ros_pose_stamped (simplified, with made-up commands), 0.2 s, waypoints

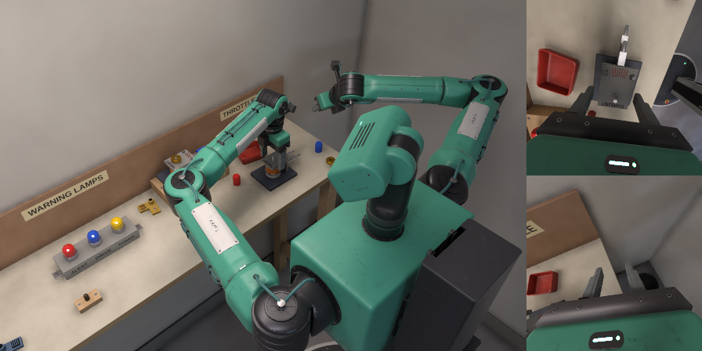R 598 -419 136, 66 -17 -73, -25 -97 0, 42. L 566 -171 73, -1 -1 -100, -100 3 1, 74. Base. Camera -247 549 1041, 55 -46 -69, -66 -75 -2
right_pose: {position: {x: 0.5979, y: -0.4192, z: 0.1358}, orientation: {x: 0.923, y: -0.120, z: 0.363, w: 0.045}}
right_gripper: {position: 0.0422}
left_pose: {position: {x: 0.5655, y: -0.1712, z: 0.0735}, orientation: {x: 0.695, y: -0.719, z: 0.000, w: 0.004}}
left_gripper: {position: 0.0742}
base: {forward: 0.0000, left: 0.0000, turn_left: 0.000}

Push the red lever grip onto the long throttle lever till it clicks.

right_pose: {position: {x: 0.5976, y: -0.4182, z: 0.1365}, orientation: {x: 0.923, y: -0.120, z: 0.363, w: 0.045}}
left_pose: {position: {x: 0.5649, y: -0.1710, z: 0.0837}, orientation: {x: 0.695, y: -0.719, z: 0.001, w: 0.004}}
base: {forward: 0.0000, left: 0.0001, turn_left: 0.000}
